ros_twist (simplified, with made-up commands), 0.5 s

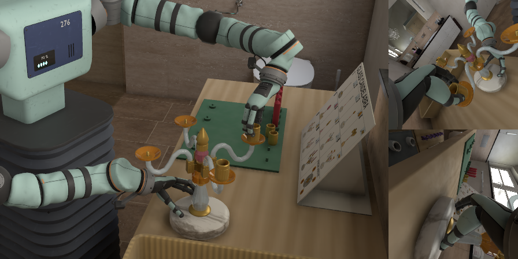R 468 35 36, 80 14 -59, -12 99 8, 80, tips 2 -6 103, 13 88 104, 3 85 105. L 584 140 246, 0 -4 -100, -3 100 -4, 25, tips 14 -20 105, 20 -57 105, 5 -58 105. Base. Camera 1036 -834 818, -47 74 -48, 84 55 2

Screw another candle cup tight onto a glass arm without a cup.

right_twist: {linear: {x: 0.000, y: 0.000, z: 0.000}, angular: {x: 0.00, y: 0.00, z: 0.00}}
right_gripper: {position: 0.078}
right_thumb: {thumb_x: 0.000, thumb_y: 0.000, thumb_z: 0.000}
right_index: {index_x: 0.000, index_y: 0.000, index_z: 0.000}
right_middle: {middle_x: 0.000, middle_y: 0.000, middle_z: 0.000}
left_twist: {linear: {x: 0.001, y: 0.001, z: 0.001}, angular: {x: 0.00, y: 0.00, z: 0.00}}
left_gripper: {position: 0.042}
left_thumb: {thumb_x: 0.000, thumb_y: 0.020, thumb_z: 0.001}
left_index: {index_x: 0.000, index_y: -0.018, index_z: 0.001}
left_middle: {middle_x: 0.000, middle_y: -0.017, middle_z: 0.000}
cmd_vel: {linear: {x: 0.000, y: 0.000}, angular: {z: 0.000}}
